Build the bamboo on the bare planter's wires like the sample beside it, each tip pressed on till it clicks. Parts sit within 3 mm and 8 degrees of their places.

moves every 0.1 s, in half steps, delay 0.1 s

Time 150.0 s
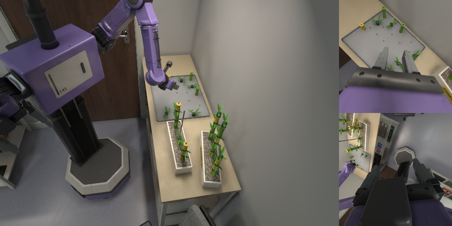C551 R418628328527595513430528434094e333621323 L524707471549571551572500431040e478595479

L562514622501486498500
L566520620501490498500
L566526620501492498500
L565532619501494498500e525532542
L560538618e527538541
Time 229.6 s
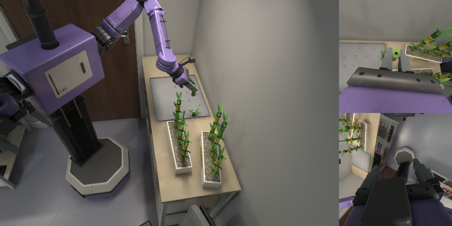C551 R418628328527596513430528434094e333621323 L546681435571570499499500400020e483605508

L462430392499508502500
L462432389500506500500
L460438388e484468417
L459444390498504499500e483472414
L461456397497504500500e484480419
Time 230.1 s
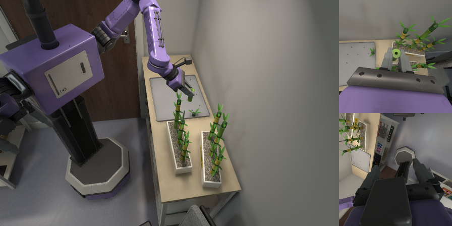C551 R418628328527596513430528434094e333621323 L538666412571571496493501400020e480598492

L466472410499504502500
L474488432500504500500
L483498454500504500500
L491502475
hold
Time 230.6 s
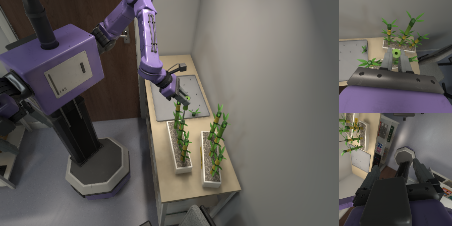C551 R418628327527596513430528434094e333621323 L531662395571571494491500400020e478596478

hold
hold
hold
L500506500
L499514502
L499524502
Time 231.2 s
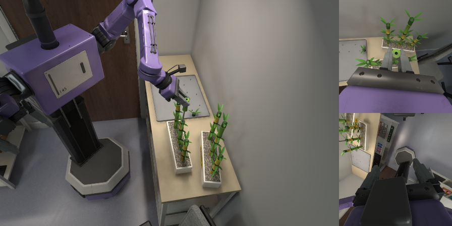C551 R418628328527596513430528434094e333621323 L531663395570571493490500400020e478596477

L499534502
L500556500
L500576500
L500582500
L502574501
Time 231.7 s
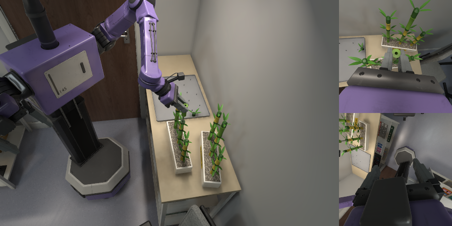C551 R418628328527596513430528434094e333621323 L531673395570571493490500400020e480599474

L500556500
L499536502498500499516
L499520502
L500508500500500500500
hold
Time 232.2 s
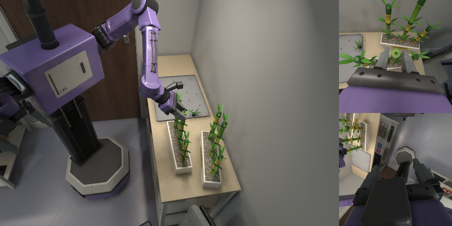C551 R418628328527596513430528434094e333621323 L531683395571570493491500400036e483602471

hold
hold
L486496502
L472492504
L451486505
L438482508500500500504
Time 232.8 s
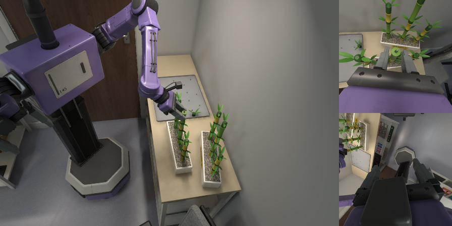C551 R418628328527596513430528434094e333621323 L529683395571571493490500400036e483602471

L444482507
L460484512500498503500
L481478528501496508500
L498468549502494514500
L516458578501492521500
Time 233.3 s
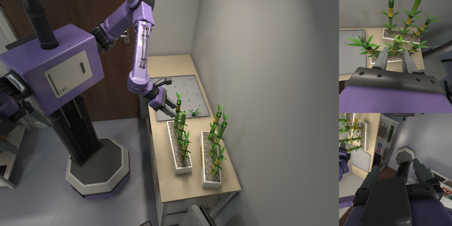C551 R418628327527595513430528434094e333621323 L519679397570571494491500400040e480598474

L531458600502490524500
L549470614500488526500e500510614
L562492616500486526500
L572522606500486526500
L578550596502486524500
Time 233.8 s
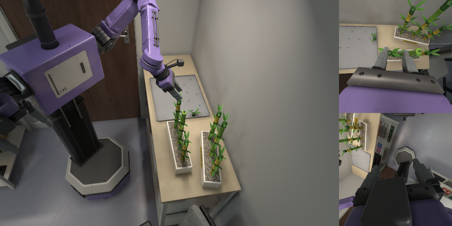C551 R418628328527595513430528434094e333621323 L526672418557582498498499400040e480599496

L577574583501486521500
L575590573500488520500
L569600564498488519500
L563608556499490517500
L554616552499490517500
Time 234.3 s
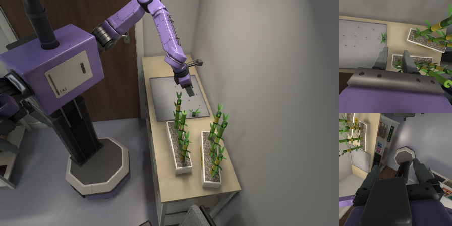C551 R418628328527595513430528434094e333621323 L543687435542591503508500400040e487610506

L547620547499492517500
L538624542497492518500
L531628539497492518500
L522630537495492519500
L517628536495494519500
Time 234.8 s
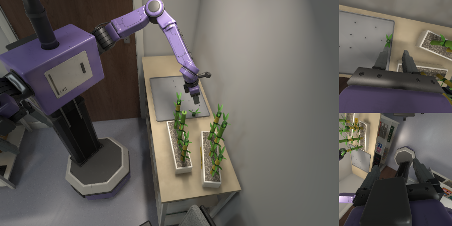C551 R418628328527595513430528434094e333621323 L553713445529596504514500401040e494623505

L514616534497494518500
L512600530496496515500
L510574523497496510500
L509548517497498508500
L507524511499498504500
